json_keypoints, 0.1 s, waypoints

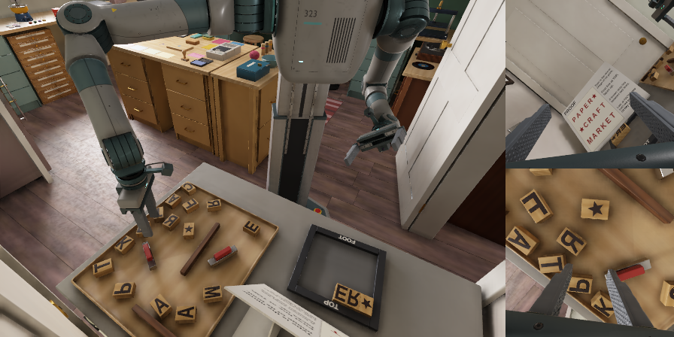R 500 -504 904, 0 0 -100, 100 3 0, 56. L 360 127 1059, 83 -54 15, -32 -67 -67, 128. Base. Camera 968 -223 1530, -75 1 -66, 0 100 2
{"right": {"points": [499.7, -504.2, 1024.4, 462.0, -504.7, 904.3, 537.8, -502.7, 904.4]}, "left": {"points": [261.0, 192.8, 1041.8, 336.3, 77.9, 1009.8, 383.9, 177.0, 1109.0]}, "base": [0.0, 0.0, 0.000]}

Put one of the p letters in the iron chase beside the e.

{"right": {"points": [485.9, -537.3, 1016.5, 448.5, -540.1, 896.4, 524.1, -535.5, 896.6]}, "left": {"points": [260.9, 193.2, 1041.5, 336.2, 78.3, 1009.6, 383.9, 177.5, 1108.6]}, "base": [0.1, 0.0, 0.001]}
